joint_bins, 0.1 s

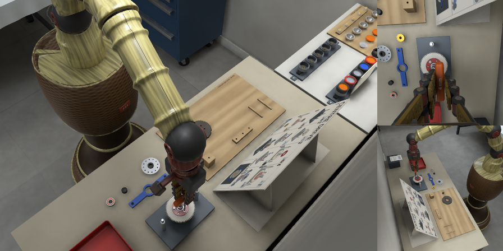R joints 19 30 21 66 0 63 -100, 698 -234 197, 0 0 -100, 99 -16 0, 14. Torso joints 248. Base. Camera 908 -507 1039, -34 45 -83, 79 61 1

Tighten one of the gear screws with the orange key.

128 128 128 128 128 128 174 0 128 128 128 128
